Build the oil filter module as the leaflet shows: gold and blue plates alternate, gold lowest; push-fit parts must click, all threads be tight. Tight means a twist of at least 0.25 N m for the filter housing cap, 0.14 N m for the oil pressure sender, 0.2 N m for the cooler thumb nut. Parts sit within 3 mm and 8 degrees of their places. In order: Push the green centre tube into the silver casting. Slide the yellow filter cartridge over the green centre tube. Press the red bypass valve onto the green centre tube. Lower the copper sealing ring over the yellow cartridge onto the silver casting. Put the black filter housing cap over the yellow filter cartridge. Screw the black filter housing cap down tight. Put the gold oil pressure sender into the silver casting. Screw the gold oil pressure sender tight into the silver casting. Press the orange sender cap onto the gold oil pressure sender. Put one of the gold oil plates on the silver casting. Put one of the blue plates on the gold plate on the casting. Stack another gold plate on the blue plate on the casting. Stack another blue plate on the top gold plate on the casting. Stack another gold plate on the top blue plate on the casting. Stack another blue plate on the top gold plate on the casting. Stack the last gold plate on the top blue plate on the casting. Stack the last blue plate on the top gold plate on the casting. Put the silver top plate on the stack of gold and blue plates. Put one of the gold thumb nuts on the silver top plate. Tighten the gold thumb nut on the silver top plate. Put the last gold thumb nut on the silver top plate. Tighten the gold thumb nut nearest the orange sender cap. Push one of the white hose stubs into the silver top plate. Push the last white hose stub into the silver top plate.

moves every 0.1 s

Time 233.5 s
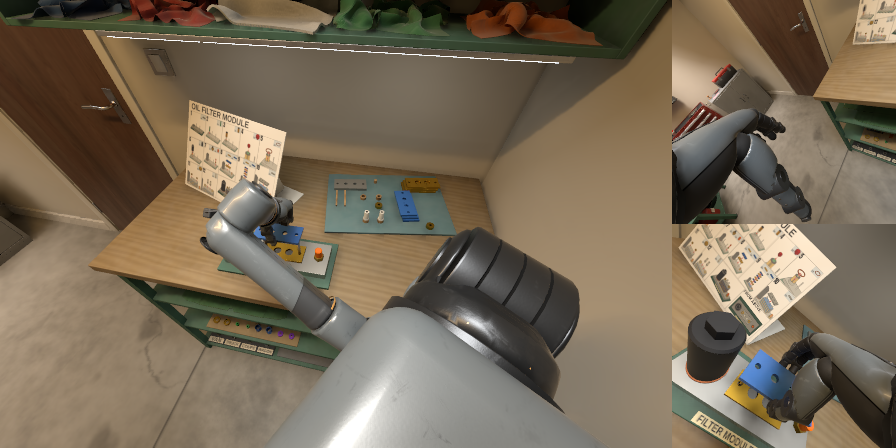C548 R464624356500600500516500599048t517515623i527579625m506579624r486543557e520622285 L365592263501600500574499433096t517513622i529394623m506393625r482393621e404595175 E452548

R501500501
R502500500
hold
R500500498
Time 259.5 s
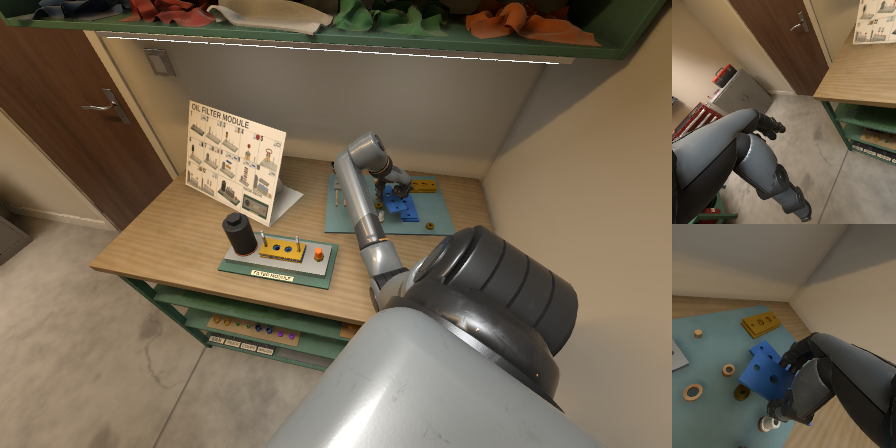C548 R543632399500600501594499533049t516514624i526579625m506580624r486542557e531617308 L365592263501600500574499433096t517513622i529394623m506393625r482393621e404595176 E452548

R453489474499482500500
R454490474500483500500
R454490474500483501500e494507481
R453490474499482501500e495505484
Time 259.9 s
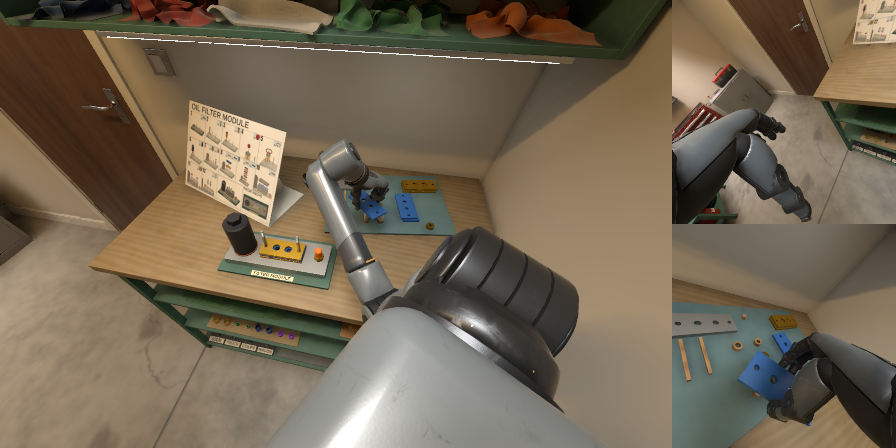C548 R523628388500600501582499557049t516514624i526579625m506580624r486542557e528621298 L365592263501600500574499433096t517513622i529394623m506393625r482393621e404595175 E452548

R452490474499482500500
R453489474499482500500
R453490474499482500500
R454490474500482500500
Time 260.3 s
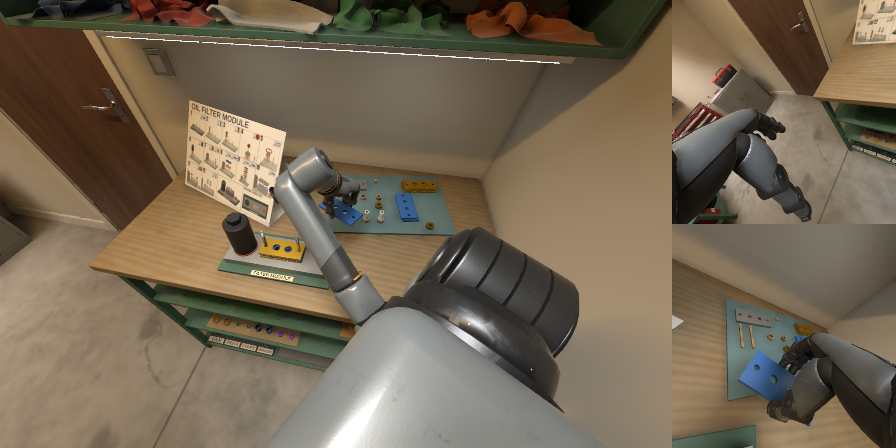C548 R502623377501600500564500577049t516514624i526579625m506580624r486542557e524622291 L365592263501600500574499433096t517513622i529394623m506393625r482393621e404595175 E452548

R454490474500482501500
R454490475500483501500e492499494
R453490475500483500500t503523496r500500499e491499497
R454491475499482500500e489498497
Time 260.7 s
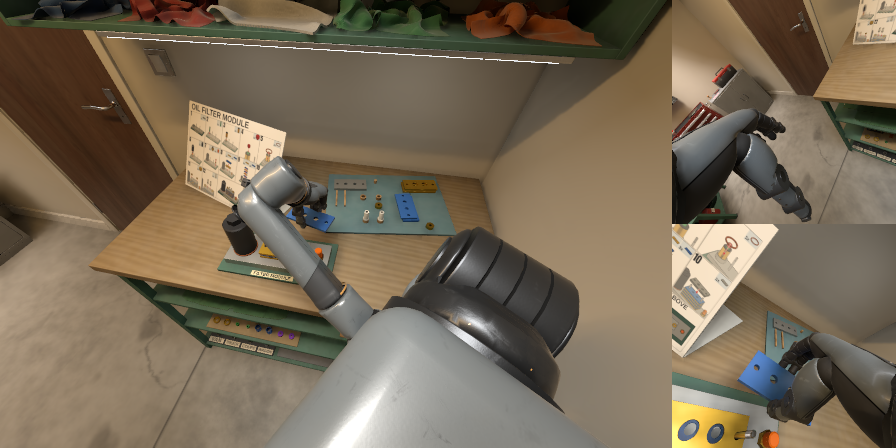C548 R482619366501600501542499591049t516514624i526579625m506580624r486542557e520622288 L365592263501600500574499433096t517513622i529394623m506393625r482393621e404595175 E452548

R457494476499483501500e489498496
R463497480500486501500e496499501
R475503486500490500500e505500506
R486508492500493500500e508501504
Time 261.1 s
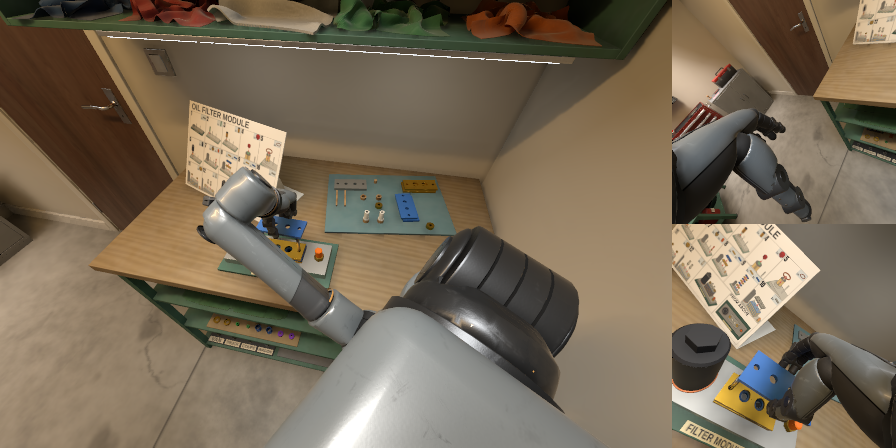C548 R466618357501600501522499598049t517514624i526579625m506580624r486542556e519622289 L365592263501600500574499433096t517513622i529394623m506393625r482393621e405595176 E452548

R494508497499496501500
hold
hold
R501500500500500500500
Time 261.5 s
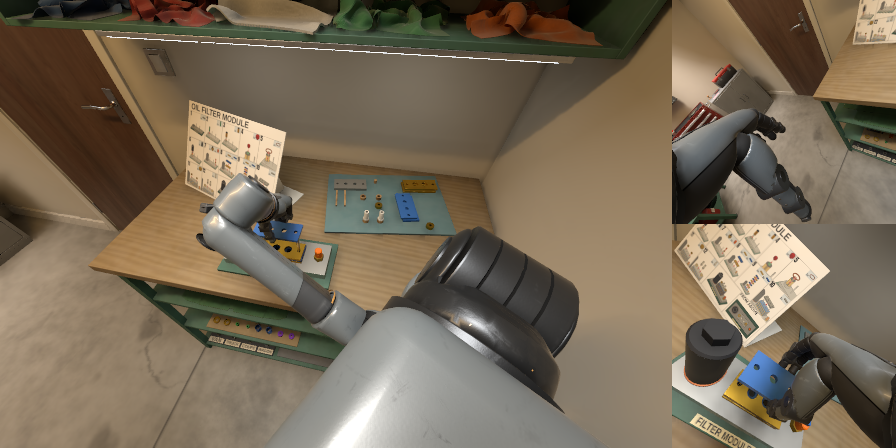C548 R464620356500600500518500598049t517514624i526579625m506580624r486542556e520622288 L365592263501600500574499433096t517513622i529394623m506393625r482393621e404595175 E452548

R501500500
hold
hold
hold
R500503500
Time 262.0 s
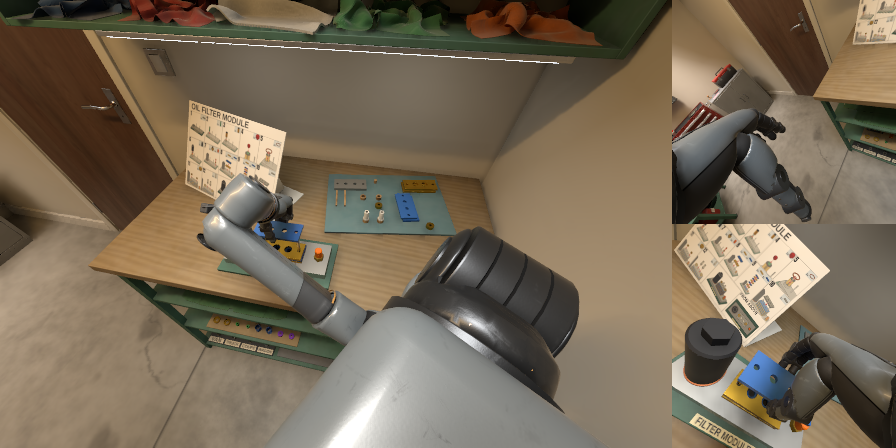C548 R464620356500600500518500598049t517514624i526579625m506580624r486542556e520622288 L365592263501600500574499433096t517513622i529394623m506393625r482393621e404595175 E452548

R500507500
R501507500
R501504500
R500501501
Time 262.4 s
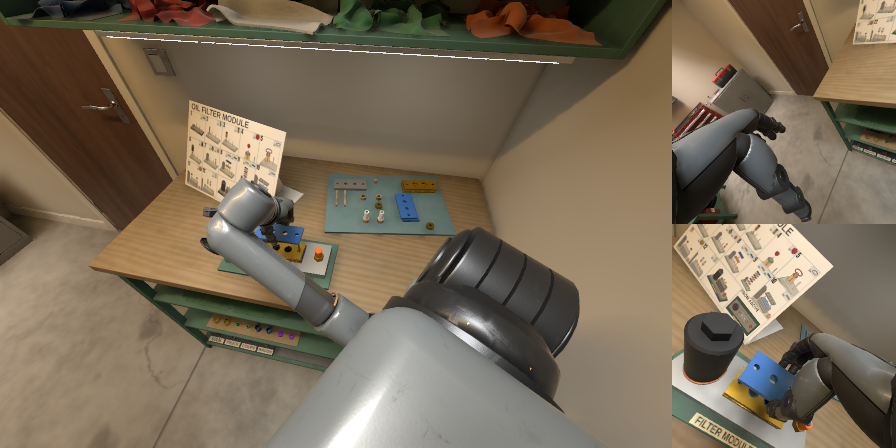C548 R464623356500600500518500598049t517514624i526579625m506580624r486542556e521622287 L365592263501600500574499433096t517513622i529394623m506393625r482393621e404595175 E452548

R500500501
R501500500
hold
R500500499
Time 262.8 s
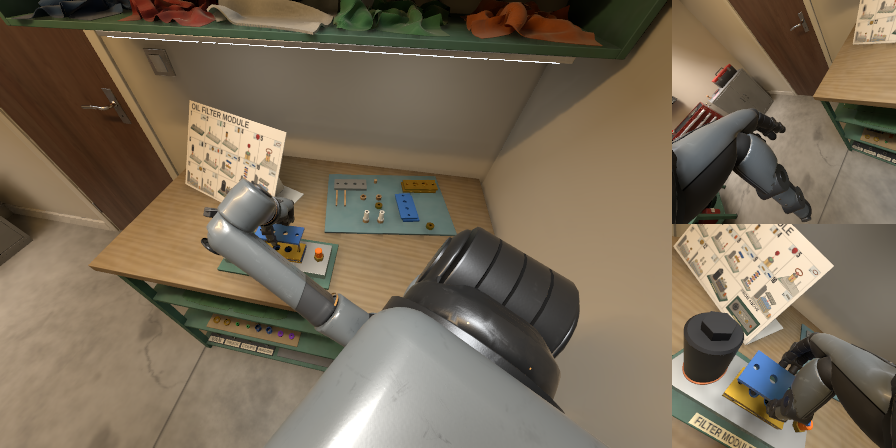C548 R465623356500600500518500598049t517514624i527579625m506579624r486542556e522622287 L365592263501600500574499433096t517513622i529394623m506393625r482393621e405595175 E452548

R499500498
R499501499
R499501501
R500500502
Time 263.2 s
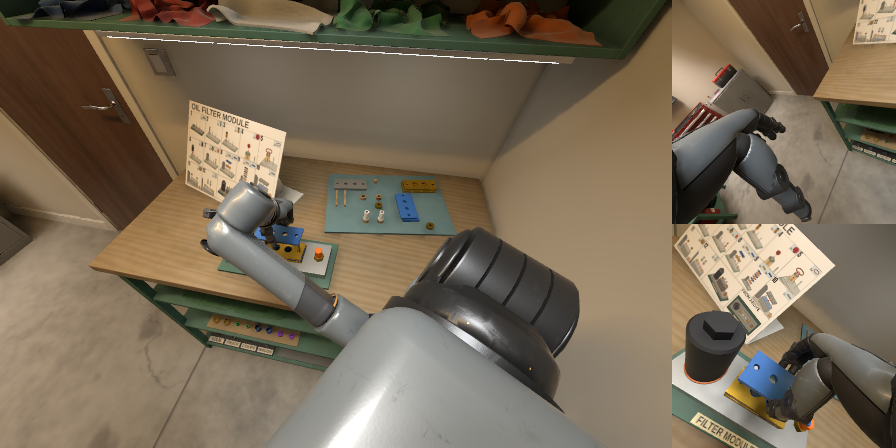C548 R464624356500600500518500598049t517514624i526579625m506579624r486542556e521622287 L365592263501600500574499433096t517513622i529394623m506393625r482393621e404595176 E452548

R501500501
R501501500
R501501499
hold
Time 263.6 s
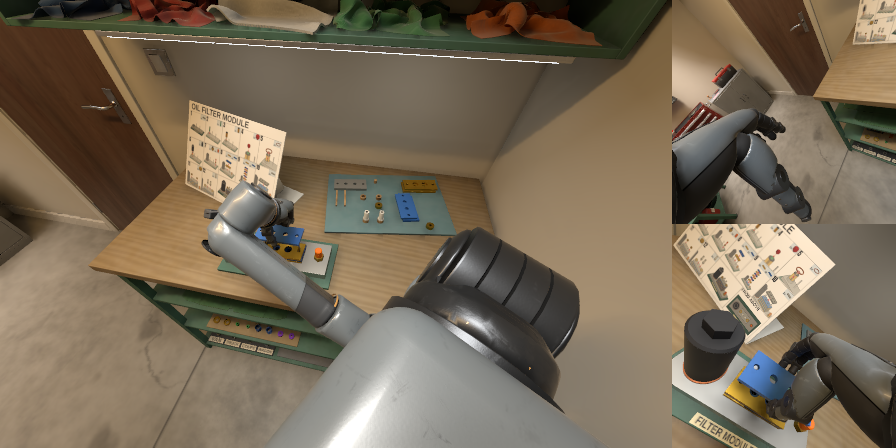C548 R464624356500600500518500598049t517514624i526579625m506579624r486542556e522622287 L365592263501600500574499433096t517513622i529394623m506393625r482393621e404595175 E452548

R500500500
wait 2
R500505500
R500511499
R500517499
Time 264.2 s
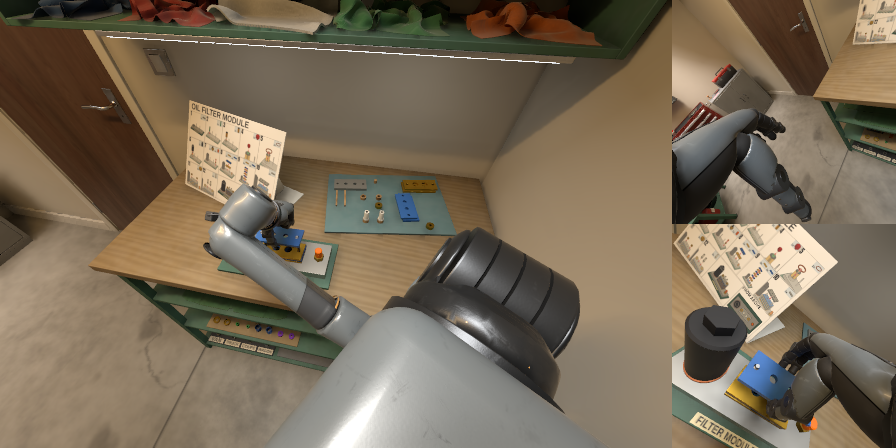C548 R464626356500600500518500598049t517514624i526579625m506579624r486542556e523623286 L365592263501600500574499433096t517513622i529394623m506393625r482393621e404595175 E452548

R500520500e514502501
R500522500e519501507
R501521500t501523496e519500509
R501515500e515500508
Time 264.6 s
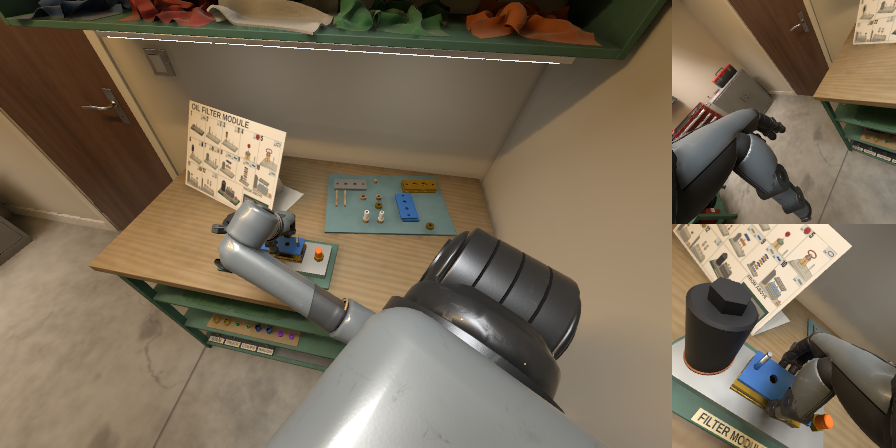C548 R464636356500600500518500598049t517514624i526579625m506579624r486542556e530623287 L365592263501600500574499433096t517513622i529394623m506393625r482393621e404595175 E452548

R500509500e510500506
hold
R500501500
hold
